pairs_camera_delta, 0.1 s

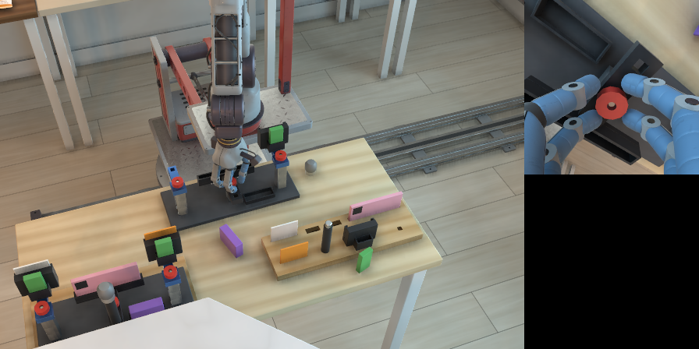R -81 17 1643, 0 68 74, -52 63 -58, 18, tips 18 -17 147, 18 17 147, -18 18 147, -18 -17 146. Base. Camera 1311, 0 -67 -74

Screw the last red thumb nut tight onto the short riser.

position x=+0 y=+0 z=+0 rotation rx=+0.4 ry=-22.1 rz=-23.8 grip=-1 thumb thumb_x=+0 thumb_y=+0 thumb_z=+0 index index_x=+0 index_y=+0 index_z=+0 middle middle_x=+0 middle_y=+0 middle_z=+0 ring ring_x=+0 ring_y=+0 ring_z=+0 | base forward=+0 left=+0 turn_left=+0.0
